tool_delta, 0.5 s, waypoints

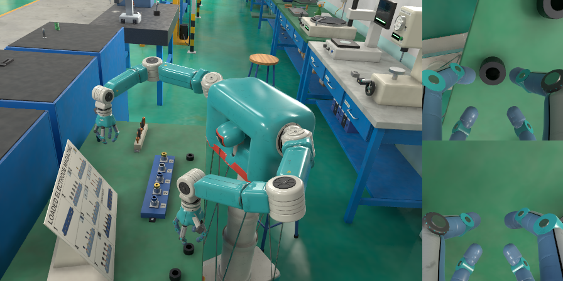R -411 845 1391, 1 100 -1, 100 -1 -9, 37, tips 0 -25 123, 25 0 123, 0 25 123, -25 0 123. L -14 862 844, 0 100 0, -41 0 -91, 49, tips 0 31 123, 32 0 123, 0 -31 123, -31 0 123. Base. Camera 936, 3 51 86, 100 -7 0

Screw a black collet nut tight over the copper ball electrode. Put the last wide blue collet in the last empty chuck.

R611409509501499500500t500500500i500500500m500500500r500500500 L500500505500500499501t500500500i500500500m500501500r499500500 B500500500
